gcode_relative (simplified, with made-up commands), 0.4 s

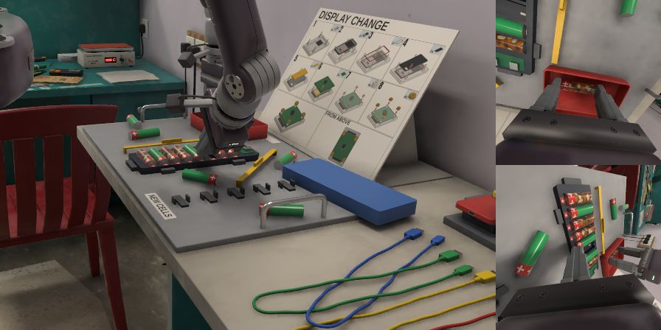R 424 -24 51, -6 72 -69, -5 69 72, 0. L 520 168 44, 0 0 -100, -15 99 0, 64. Base. Camera 115 -939 363, 37 87 -33, 92 -38 4

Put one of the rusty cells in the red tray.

T1 G91 G1 X-0.3 Y-0.1 Z0.2
T2 G91 G1 X-0.1 Y0.4 Z-3.0 A0.0 B0.0 C0.0 S51.6
